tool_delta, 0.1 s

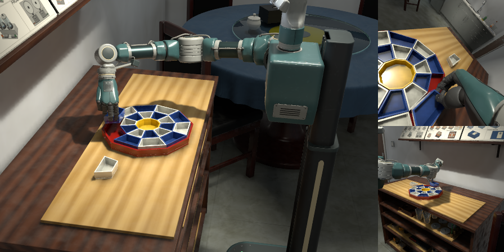R -247 850 1552, -3 99 12, 17 12 -98, 0, tips 15 40 125, 23 55 125, 5 54 125, -11 43 56, -22 42 51. Base. Camera 944, 1 49 87, 100 -3 0

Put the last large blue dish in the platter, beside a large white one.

R499500505502500497501t502521491i498492497m500491496r500499500l501500501 B500500500
